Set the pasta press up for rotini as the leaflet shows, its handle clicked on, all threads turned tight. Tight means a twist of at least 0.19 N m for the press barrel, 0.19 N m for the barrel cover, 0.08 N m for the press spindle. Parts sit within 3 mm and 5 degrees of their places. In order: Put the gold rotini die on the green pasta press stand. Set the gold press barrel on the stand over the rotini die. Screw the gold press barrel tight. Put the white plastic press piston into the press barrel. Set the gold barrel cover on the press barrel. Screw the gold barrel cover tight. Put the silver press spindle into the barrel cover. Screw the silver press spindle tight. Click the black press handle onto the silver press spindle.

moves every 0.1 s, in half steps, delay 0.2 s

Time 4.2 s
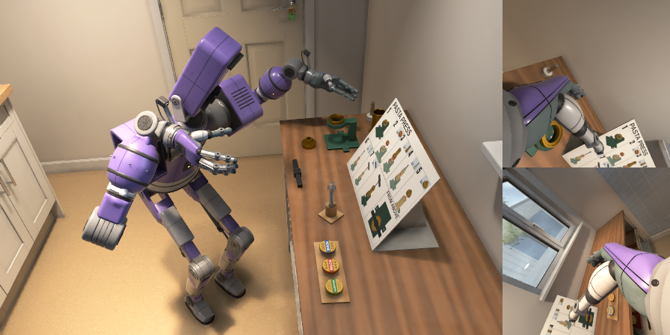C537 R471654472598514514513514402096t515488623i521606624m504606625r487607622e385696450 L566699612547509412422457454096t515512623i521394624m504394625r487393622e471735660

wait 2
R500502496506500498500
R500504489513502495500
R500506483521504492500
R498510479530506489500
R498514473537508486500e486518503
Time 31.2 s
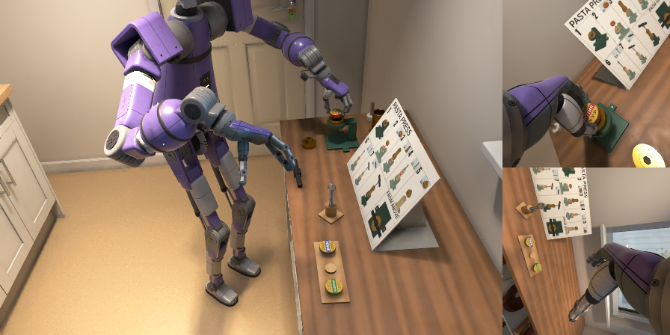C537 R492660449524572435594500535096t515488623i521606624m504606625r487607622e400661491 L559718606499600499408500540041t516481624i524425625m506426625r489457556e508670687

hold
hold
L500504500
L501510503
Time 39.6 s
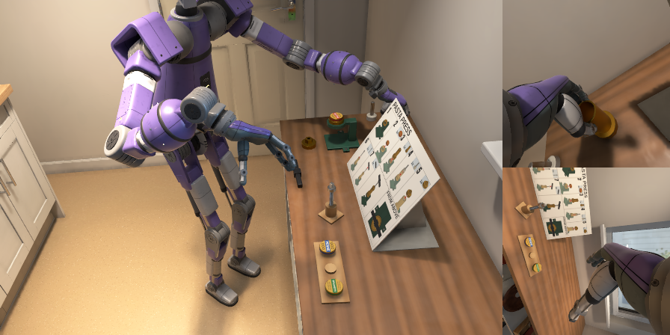C537 R492660450524572435594500535096t515488623i521606624m504606625r487607622e400661491 L609726596500600500400500497041t515482624i523425625m506427625r490460560e526674643

L498480499
L498458499r500499498
L489432502
L470416506
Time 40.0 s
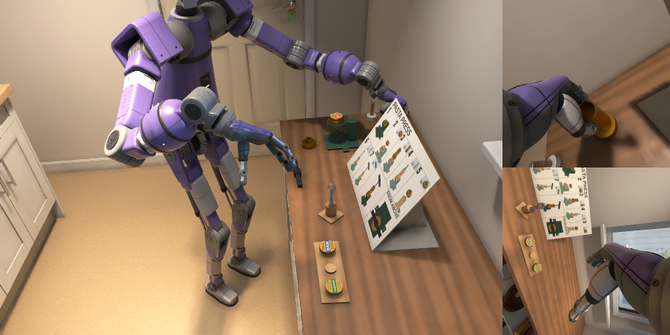C537 R493660450524572435594500535096t515488623i521606624m504606625r487607622e400661490 L609724596500600501400500497041t515482624i523425625m506427625r490459558e527673644

L449416511r500499499
L435416514
L428422516
L425424517
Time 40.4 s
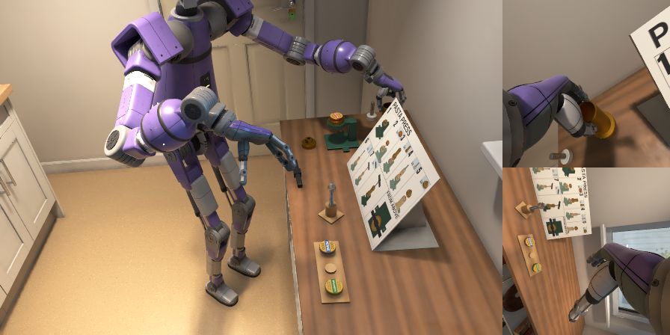C537 R492660450524572435594500535096t515488623i521606624m504606625r487607622e400661490 L599705598501600500400501497041t515482624i523425625m506426625r490457556e526672654

L415432518
L408446517e489494543
L403466520e484498543
L398482522501500503500e478504543
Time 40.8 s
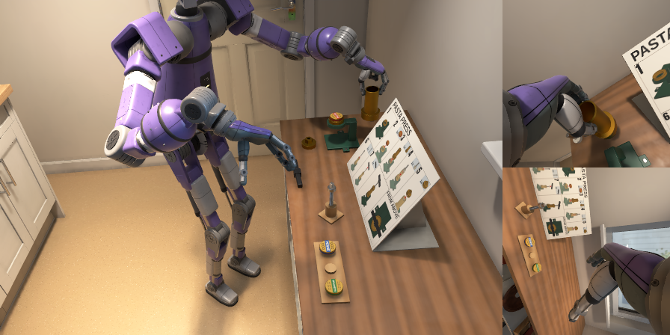C537 R492660450524572435594500535096t515488623i521606624m504606625r487607622e400661491 L581691602501600500400501497041t515482624i523425625m506426625r490457556e523672663

L402500522e473510539
L417510516e473512533
L452522510e479512522
L482528504e484510513
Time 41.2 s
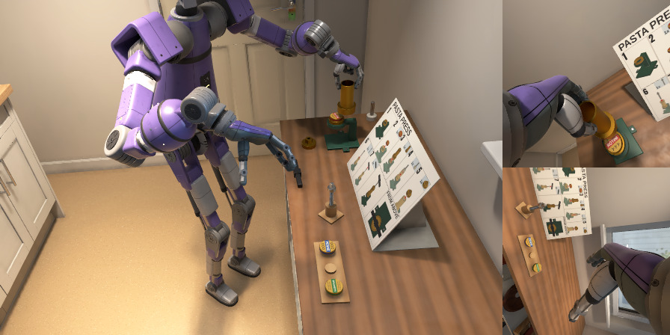C537 R492660450525572435594500535096t515488623i521606624m504606625r487607622e400661491 L561691606501600500400501497041t515482624i523425625m506426625r490457556e518673672

L500520500e492506505
Le497502501
L500500500
L498498499
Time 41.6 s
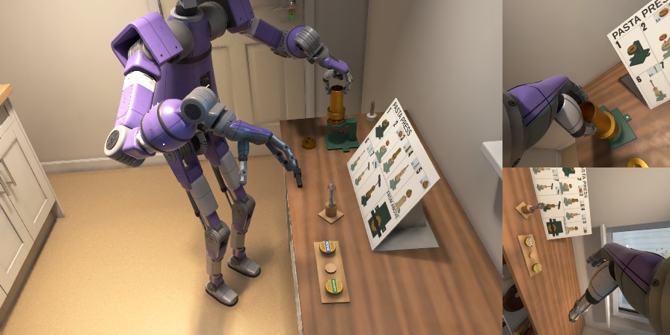C537 R493660450524572435594500535096t515488623i521606624m504606625r487607622e400661491 L559695607500600501400500497041t515482624i523425625m506427625r490457556e515675674

hold
hold
hold
L517498500499500515500
L532500501498500527500
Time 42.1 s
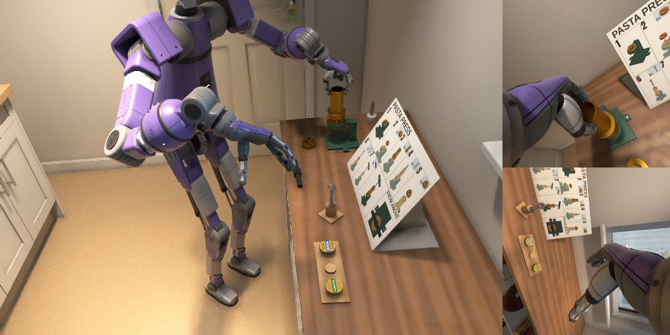C537 R492660450524572435594500535096t515488623i521606624m504606625r487607622e400661491 L559696607500600501400500497041t515482624i523425625m506427625r490457556e515675674

L527502502499500521500
L511506500501500509500
L502506501
L500504500
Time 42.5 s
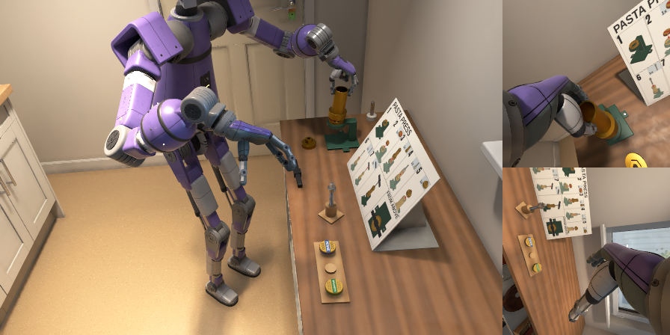C537 R493660450524572435594500535096t515488623i521606624m504606625r487607622e400661491 L563697607486599500401486497041t515482624i523425625m506426625r490457556e518674670

L498502499
L494502500
L487502501500500494500
L480500501500500487500
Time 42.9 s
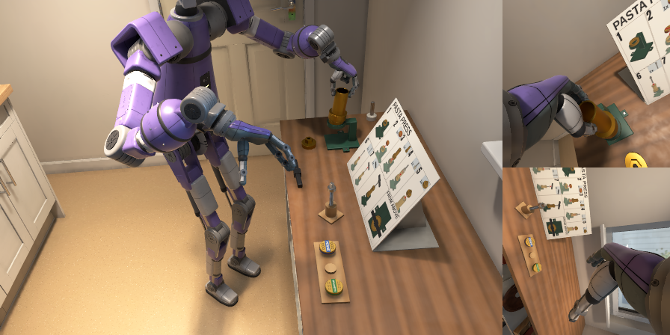C537 R492660449524572435594500535096t515488623i521606624m504606625r487607622e400661491 L563698606486599500401486497041t515482624i523425625m506427625r490457556e518674670

L478500501499500485500
L481500499499500485500
L490500498500500489500
L496500499500500494500
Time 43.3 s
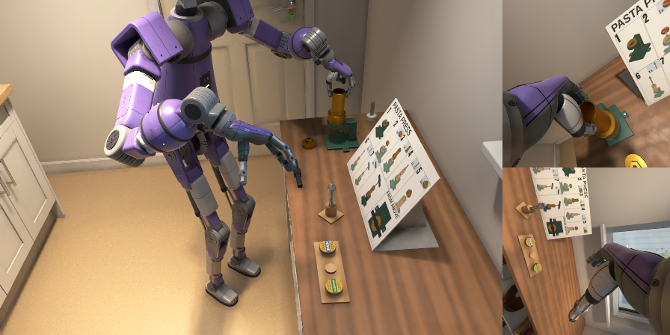C537 R492660450524572435594500535096t515488623i521606624m504606625r487607622e400661491 L559698607495600500400495497041t515483624i523426625m506427625r490457556e515676674

hold
hold
L498500499500514500500t502470492m500513496
L498500499500532500500t502472492i499515496
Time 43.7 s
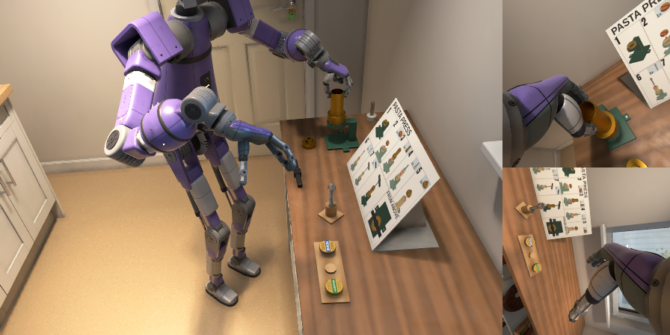C537 R492660450524572435594500535096t515488623i521606624m504606625r487607622e400661491 L559698607500600500400500497041t515482624i523426625m506427625r490457556e514676674

L498502499502562501500t502473493i499514497m500512496
L498502499502592501500t501474494e493426583
L496502499500606500500t502473493
L496502499499608502500
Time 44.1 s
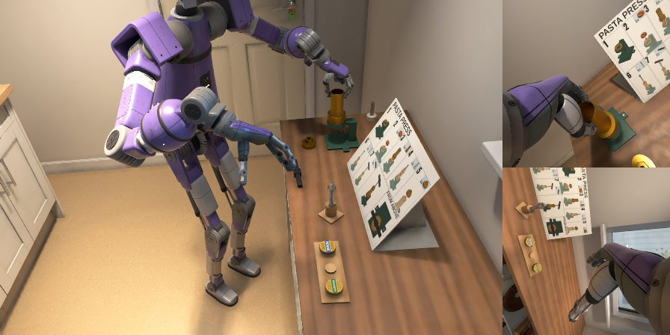C537 R492660450525572435594500535096t515488623i521606624m504606625r487607622e400661491 L559699606500600502408500540041t515482624i524425625m506426625r490457556e513666686

L496500499499602502500
L498500499497594501500t503473493i498516497m500514496
L497502501497594501500
L497502501499596502500
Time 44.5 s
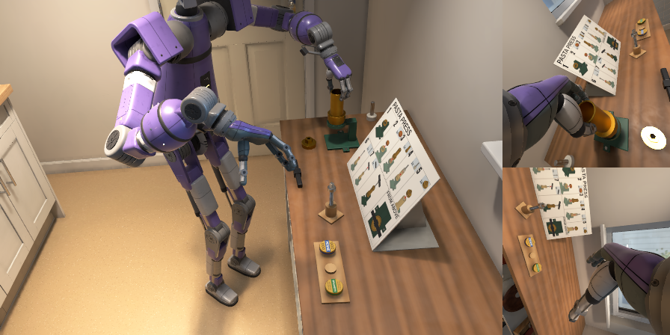C537 R493660450524572435594500535096t515488623i521606624m504606625r487607622e400661491 L559699606501600501462499593041t514481624i523425625m506426625r490457556e515653693

L497500501501598503500
L497502501500604500500
L496502500500606500500
L496500500502606501500e550508412
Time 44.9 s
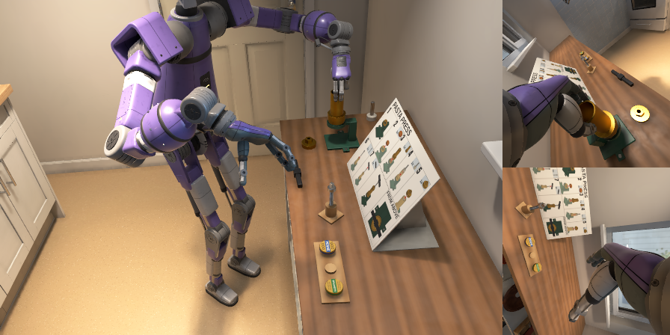C537 R492660449524572435594500535096t515488623i521606624m504606625r487607622e400661490 L559699606501600499536500593041t514481624i523425625m506426625r490457556e522659681

L497500501502606501500e549490414
L497502501501608498500t505472493e547468424
L497502501501608498500e544450433
L497500501503606499500e539442440
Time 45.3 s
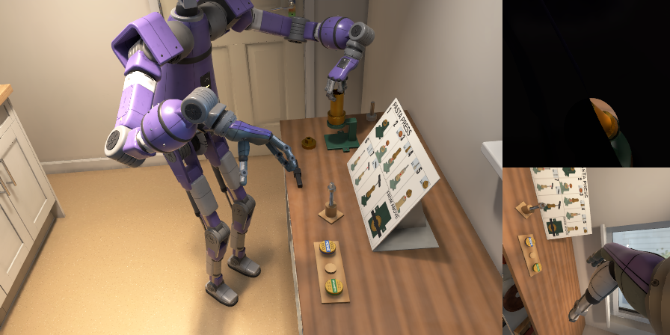C537 R493660449524572435594500535096t515488623i521606624m504606625r487607622e400661490 L559699606500600499588500548041t514482624i523426625m506427625r490457556e532657664

L499500504503582499500e527454457
L499500504502540501500
hold
hold
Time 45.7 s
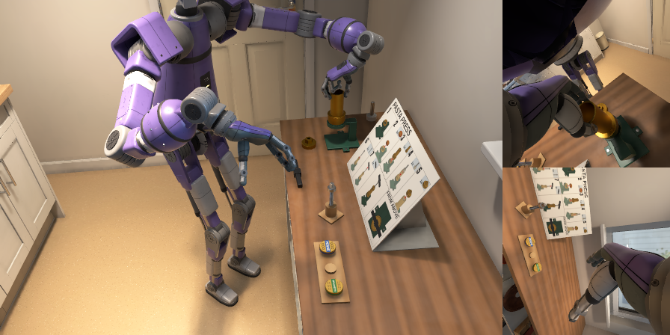C537 R492660449524572435594500535096t515488623i521606624m504606625r487607622e400661491 L558699606500600499599500484041t516483624i523426625m506427625r490457556e538648654

hold
L499504502t501485497i500507498m500506498e502494505
L499504504501496498500t501500500i500501500m500501500e502490505
Lt500501500i500499500m500499500e500494506
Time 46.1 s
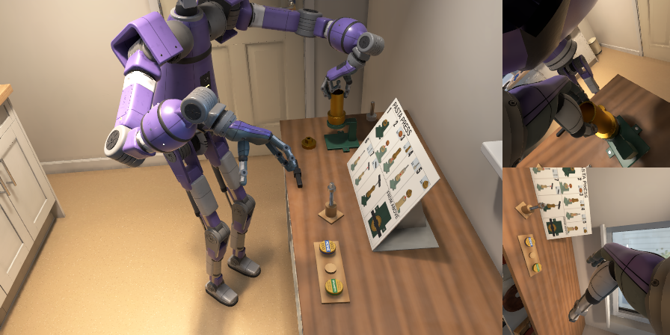C537 R492660449524572435594500535096t515488623i521606624m504606625r487607622e400661491 L558699606499600499598500482041t516483624i523426625m506428625r490457556e538648654

L501502503500490500500t500501500i500498500m500498500
L502504501500456500500t501501500i500497500m500497500
L502502501501418498500t501501500i500497500m500497500
L499500502500400500500t500504500i500494500m500493500r500501504
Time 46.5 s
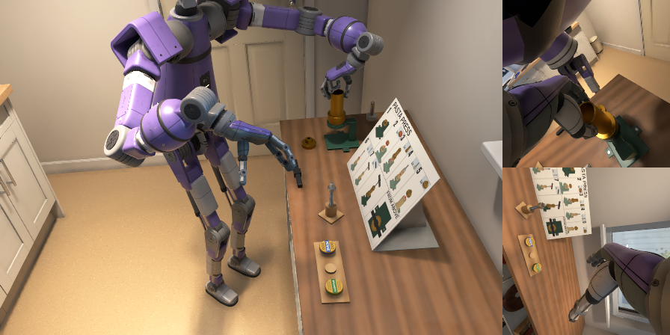C537 R492660449524572435594500535096t515488623i521606624m504606625r487607622e400661491 L558699606500600499600500497047t515486624i523424625m506425625r490457556e537647657

L500498500500398500500t500502500r500502506
L502498501500396500500r500503507e467482588
L502500501498400499500t500499500m501499500r500501505
L500500500498398499500r500501504
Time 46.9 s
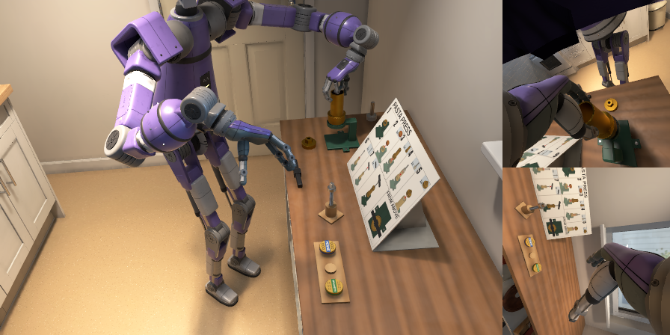C537 R492660450525572435594500535096t515488623i521606624m504606625r487607622e400661491 L558699606501600501581499558055t515489624i523419625m506419625r490459561e532646674

L500498500498398499500i501500500r500500502
L500498500497402501500
L500498500498408499500
L500498500498416499500
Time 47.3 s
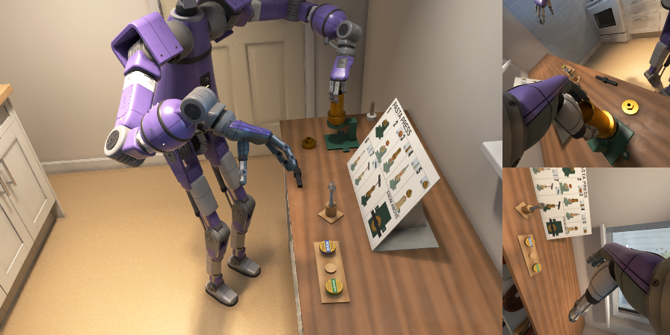C537 R492660450525572435594500535096t515488623i521606624m504606625r487607622e400661490 L559699607500600501510499600055t516488624i524418625m507418625r490460566e523639689

L499498497498422499500
L499500497498426499500
L498500499498424499500
L500500500500422500500
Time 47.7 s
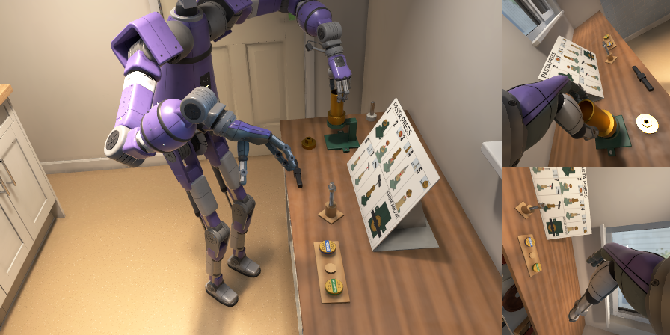C537 R492660450524572435594500535096t515488623i521606624m504606625r487607622e400661490 L559699606500600501457499590055t516488624i524418625m507418625r490460566e519635695

L503498499498416499500
L503498499498406499500e527534463
L503498499500398500500
L503498499500400500500
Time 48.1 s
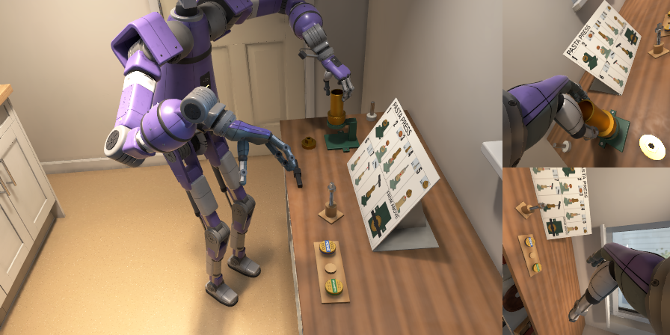C537 R492660450524572435594500535096t515488623i521606624m504606625r487607622e400661490 L558699607499600500413499549055t516488624i524418625m507418625r490460566e522640691

L500500500501420498500e532542435
L500500500503462499500
L500500500502490501500
hold
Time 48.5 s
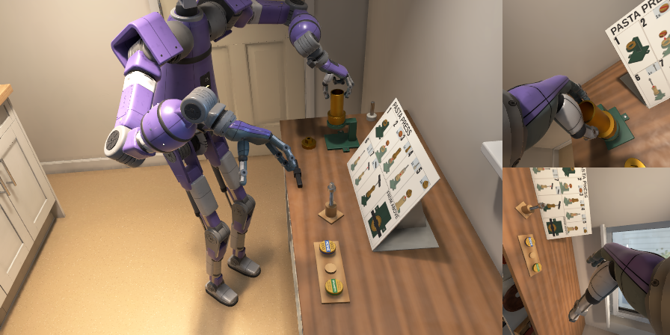C537 R492660449524572435594500535096t515488623i521606624m504606625r487607622e400661491 L559699606501600499401501487055t516488624i524418625m507418625r490460566e528648679

hold
Lt499495500i500505500m500505500
L500500500500502500500
L500500500500504500500t500495500i500505500m500505500
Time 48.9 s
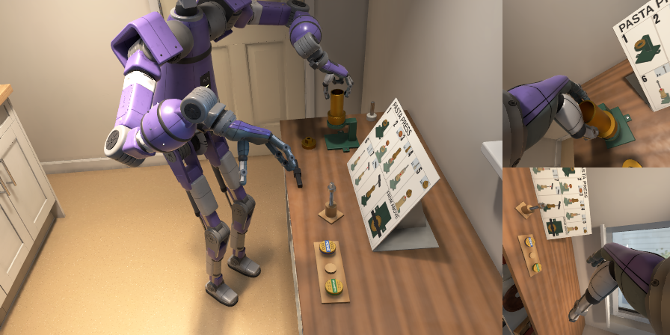C537 R492660450524572435594500535096t515488623i521606624m504606625r487607622e400661491 L559699606500600500401500487053t515487624i524419625m507419625r490460566e528648679

Lt500496500i500505500m500505500
L500500500500502500500t500496500i499500500m500505500
L498500499500510500500t501491499i499505500m500504499
L498502499500546500500t501480496i499510498m499509497r500500497
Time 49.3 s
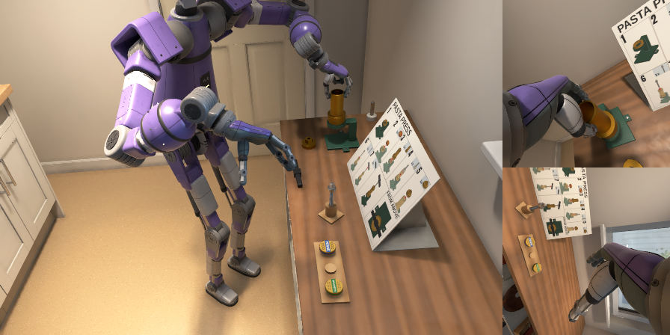C537 R492660450524572435594500535096t515488623i521606624m504606625r487607622e400661491 L559699606500600500401500490044t515483625i524423626m507425626r490460566e528648679

L498502499500582500500t502472492i499515497m499513495
L497500501499596502500t502473493r500500497
L499500502499600502500t502472493i498516497m500515496r500500497
L498500499500594500500
